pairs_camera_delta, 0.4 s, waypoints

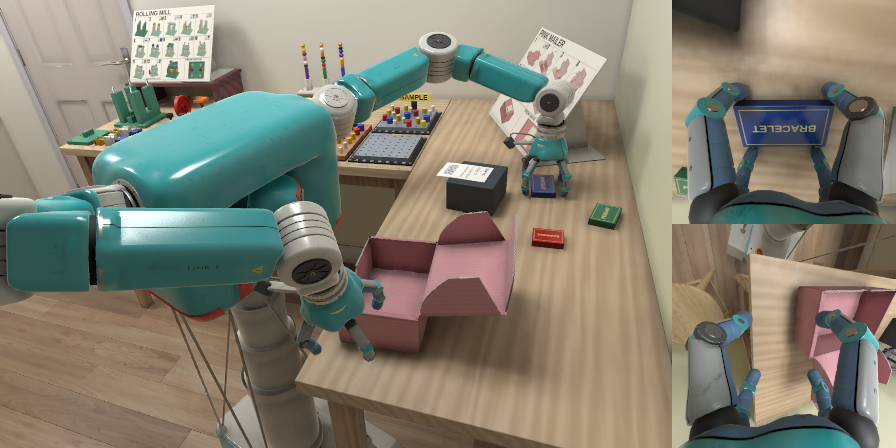R 14 141 674, 22 56 80, 81 -56 16, 89, tips 0 -52 123, 51 0 123, 0 51 123, -51 0 123. L 508 -99 1184, 11 85 52, -46 -42 78, 102, tips 0 58 123, 57 0 123, 0 -57 123, -58 0 124. Base. Camera 609, -11 -84 -52

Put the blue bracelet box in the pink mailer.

R: position x=+0 y=+0 z=+0 grip=+1 thumb thumb_x=+0 thumb_y=+0 thumb_z=+0 index index_x=+1 index_y=+0 index_z=+0 middle middle_x=+0 middle_y=+0 middle_z=+0 ring ring_x=+0 ring_y=+0 ring_z=+0 | L: position x=+1 y=+4 z=+2 grip=+1 thumb thumb_x=+0 thumb_y=+0 thumb_z=+0 index index_x=+2 index_y=+0 index_z=+0 middle middle_x=+0 middle_y=-1 middle_z=+0 ring ring_x=+0 ring_y=+0 ring_z=+0 | base forward=+0 left=+0 turn_left=+0.0
